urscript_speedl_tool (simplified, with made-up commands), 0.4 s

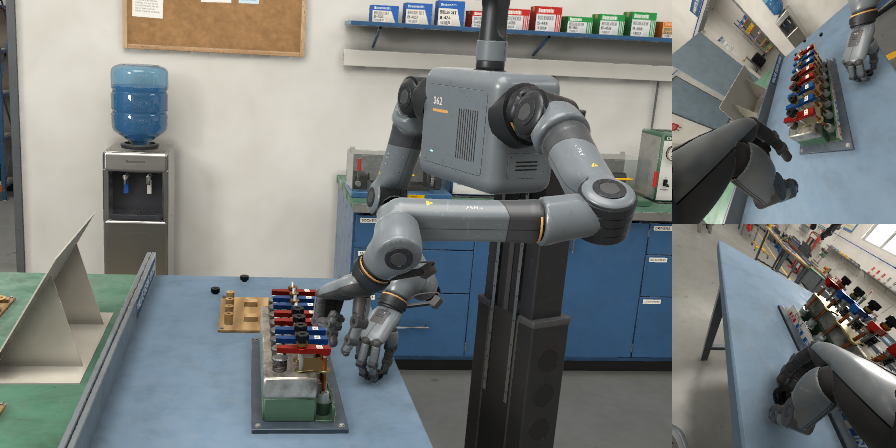R 128 702 1608, 0 100 0, -63 0 -78, 29, tips 17 24 123, 26 70 125, 6 69 124, -13 40 67. L 30 503 1263, -13 98 -11, 66 0 -75, 13, tips 16 -26 123, 25 -67 125, 6 -43 74, -13 -40 67. Base. Camera 719, 1 23 97, 100 -5 0

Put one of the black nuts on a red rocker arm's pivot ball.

right: speedl(in_tool([0.000, 0.001, 0.002, 0.00, 0.00, 0.00]), a=5)
right: rq_move(198)
right: set_thumb([0.000, 0.014, -0.001])
right: set_index([0.000, -0.013, 0.000])
right: set_middle([0.000, -0.013, -0.001])
right: set_ring([0.000, 0.000, 0.000])
left: speedl(in_tool([0.000, 0.000, 0.000, 0.00, 0.00, 0.00]), a=5)
left: rq_move(221)
left: set_thumb([0.000, 0.000, 0.000])
left: set_index([0.000, 0.000, 0.000])
left: set_middle([0.000, 0.000, 0.000])
left: set_ring([0.000, 0.000, 0.000])
set_base([0.000, 0.000, 0.000])
